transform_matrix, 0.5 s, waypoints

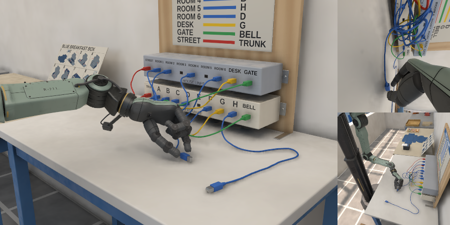R 366 -383 31, -33 -70 -64, 83 -54 16, 6, tips 20 38 148, 21 74 150, 8 52 89, -13 48 80. Base. Camera -422 -690 366, 88 38 -27, 39 -92 -2
matrix: 0.454 0.828 -0.329 0.366 0.476 -0.537 -0.696 -0.383 -0.754 0.159 -0.638 0.031; gripper: 0.006; thumb: 0.020 0.038 0.148; index: 0.021 0.074 0.150; middle: 0.008 0.052 0.089; ring: -0.013 0.048 0.080
base: 0.000 0.000 0.000

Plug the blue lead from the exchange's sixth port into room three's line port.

matrix: 0.479 0.822 -0.307 0.363 0.461 -0.533 -0.709 -0.381 -0.747 0.198 -0.635 0.025; gripper: 0.005
